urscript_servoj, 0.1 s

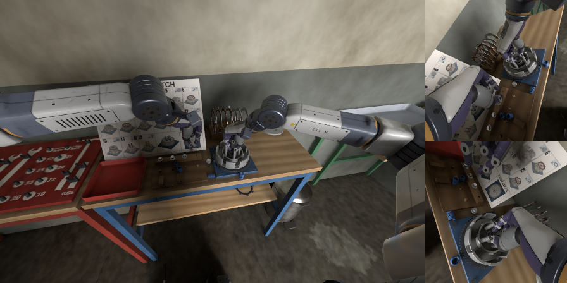R joints 90 57 -88 114 -102 57 -158, 532 -163 907, 0 0 -100, 78 63 0, 0, tips 16 37 122, 17 56 123, 6 44 68, -10 40 61, -21 40 55. L joints 107 29 -94 109 80 -61 44, 510 -17 978, 0 0 -100, -75 67 0, 3, tips 15 -33 125, 16 -60 125, 7 -44 75, -10 -40 66, -21 -39 60. Torso joints 586. Base. Camera 132 -14 1306, 75 -13 -65, -18 -98 0
servoj([1.5760, 0.9963, -1.5306, 1.9969, -1.7774, 1.0003, -2.7540]) # right
rq_move(255) # right
set_thumb([0.016, 0.037, 0.122]) # right
set_index([0.017, 0.056, 0.123]) # right
set_middle([0.006, 0.044, 0.068]) # right
set_ring([-0.010, 0.040, 0.061]) # right
set_little([-0.021, 0.040, 0.055]) # right
servoj([1.8599, 0.5145, -1.6423, 1.9091, 1.3966, -1.0563, 0.7728]) # left
rq_move(246) # left
set_thumb([0.015, -0.033, 0.125]) # left
set_index([0.016, -0.060, 0.125]) # left
set_middle([0.007, -0.044, 0.075]) # left
set_ring([-0.010, -0.040, 0.066]) # left
set_little([-0.021, -0.039, 0.060]) # left
set_torso([0.586])
set_base([0.000, 0.000, 0.0000])

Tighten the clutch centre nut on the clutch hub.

servoj([1.5879, 0.9992, -1.5173, 1.9803, -1.7241, 1.0109, -2.8293]) # right
set_thumb([0.018, 0.061, 0.111]) # right
set_index([0.020, 0.034, 0.112]) # right
set_middle([0.006, 0.044, 0.066]) # right
set_ring([-0.010, 0.041, 0.058]) # right
set_little([-0.021, 0.041, 0.053]) # right
servoj([1.8603, 0.5106, -1.6421, 1.9061, 1.3969, -1.0576, 0.7735]) # left
set_index([0.016, -0.060, 0.126]) # left
set_ring([-0.010, -0.040, 0.067]) # left
set_base([0.000, 0.000, -0.0001])
